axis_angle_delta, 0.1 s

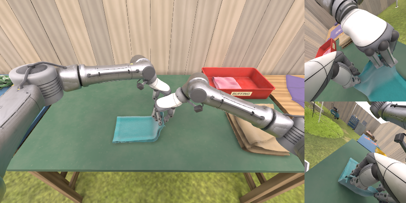R 550 -42 137, -1 10 -100, -1 100 10, 1, tips 17 40 135, 26 56 136, 7 58 135, -12 53 132. L 659 -40 136, 1 9 -100, -2 100 9, 2, tips 17 -39 135, 24 -56 136, 8 -58 138, -12 -52 131. Base. Head 0 43. Camera 140 -1 645, 73 0 -68, 0 -100 0

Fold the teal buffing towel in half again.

right position: -0.1 2.8 1.0; rotation: -1.00 0.02 0.00 3.0; gripper: 0.0; thumb: 0.4 3.5 -1.6; index: -0.7 -2.1 -1.0; middle: -0.1 -1.0 -0.5; ring: 0.0 -0.1 -0.1
left position: 0.0 2.9 1.0; rotation: -1.00 0.02 0.00 3.0; gripper: 0.0; thumb: 0.5 -3.6 -1.7; index: -0.4 2.2 -1.0; middle: -0.2 1.6 -0.8; ring: 0.0 0.0 0.0
base: 0.0 0.0 0.0
head: 0.1 0.0
